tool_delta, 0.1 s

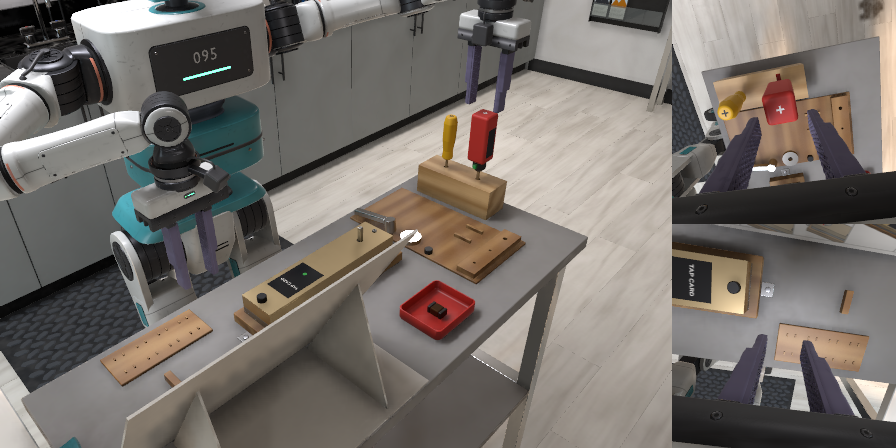R -231 560 710, 1 100 0, -71 0 -71, 40. L 291 440 1097, 1 100 0, 68 -1 -74, 56. Base. Camera 696, -1 55 83, 100 2 0

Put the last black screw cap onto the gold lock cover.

R484525491500499500500 L460509515501499516472
